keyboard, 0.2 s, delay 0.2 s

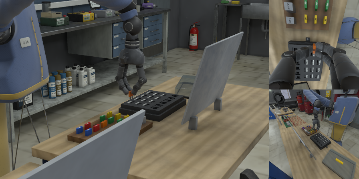R -10 505 1773, -1 100 0, -86 -1 50, 5, tips 0 -14 176, 15 14 178, -15 14 178. Base. Camera 624, 0 27 96, 100 -1 0

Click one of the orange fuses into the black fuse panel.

> d35 w40 x5
